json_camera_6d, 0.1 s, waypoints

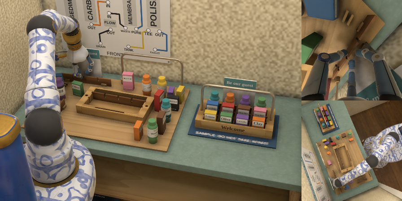R -297 -119 1954, 8 69 72, 25 -72 65, 25, tips 0 -20 147, 17 10 146, -18 11 147. Base. Camera 1091, -3 -81 -58
{"arm": {"position": [-0.297, -0.119, 1.954], "rotation": [-0.964, -0.130, 0.232, 0.253, -0.716, 0.650], "gripper": 0.025, "thumb": [0.000, -0.020, 0.147], "index": [0.017, 0.010, 0.146], "middle": [-0.018, 0.011, 0.147]}, "base": [0.000, 0.000, 0.000]}

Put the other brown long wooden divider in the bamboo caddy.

{"arm": {"position": [-0.296, -0.105, 1.964], "rotation": [-0.964, -0.131, 0.231, 0.253, -0.717, 0.650], "gripper": 0.024, "thumb": [0.000, -0.020, 0.147], "index": [0.018, 0.010, 0.146], "middle": [-0.018, 0.010, 0.147]}, "base": [0.000, 0.000, 0.001]}
